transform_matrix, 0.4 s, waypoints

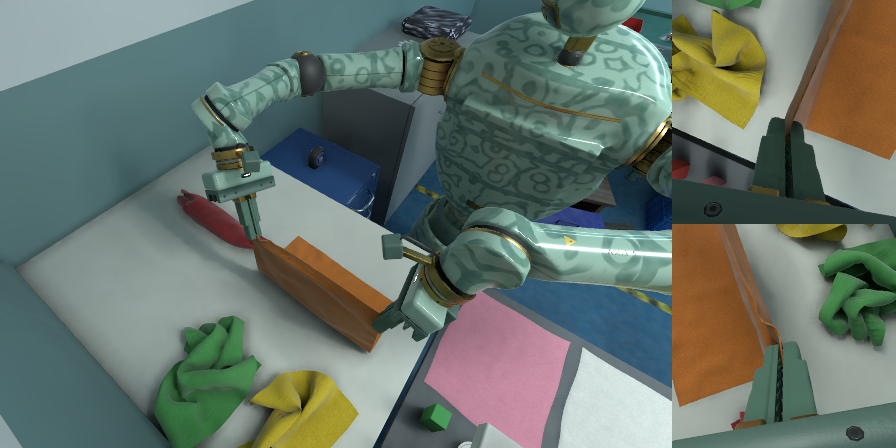R 674 -305 944, 33 47 -82, 94 -14 30, 2. L 670 -25 944, 36 -32 -88, -93 -15 -33, 2. Base. Camera 854 4 1405, -50 -34 -79, -61 79 4
right matrix: -0.028 0.945 0.327 0.674 0.872 -0.137 0.469 -0.305 0.488 0.298 -0.820 0.944; gripper: 0.002
left matrix: 0.025 -0.933 0.359 0.670 -0.938 -0.146 -0.315 -0.025 0.346 -0.328 -0.879 0.944; gripper: 0.002
base: 0.000 0.000 0.000

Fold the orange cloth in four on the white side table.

right matrix: -0.032 0.934 0.355 0.695 0.869 -0.150 0.472 -0.305 0.494 0.324 -0.807 0.937; gripper: 0.003
left matrix: 0.025 -0.924 0.382 0.691 -0.937 -0.155 -0.313 -0.024 0.349 -0.350 -0.870 0.936; gripper: 0.003
